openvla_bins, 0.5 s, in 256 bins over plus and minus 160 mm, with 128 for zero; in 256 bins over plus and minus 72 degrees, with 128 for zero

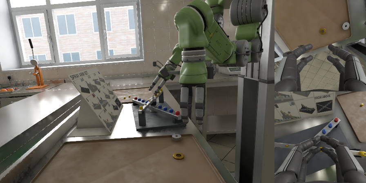R 91 -8 1013, -54 79 30, 23 -20 95, 0, tips 18 -6 147, 18 7 147, -18 11 146, -18 -7 146. L 159 67 509, 7 98 20, 39 -22 89, 41, tips 19 28 146, 18 -29 146, -18 -29 146, -18 29 146. Base. Camera 327, -7 -98 -20

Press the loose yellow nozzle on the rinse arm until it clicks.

113 91 140 128 130 128 78 128 107 129 128 149 130 128 145 129 128 106 129 128 128 128 128 128 128 84 128 128 128 128 128 128 128 128 128 128 128 128 128 128 128
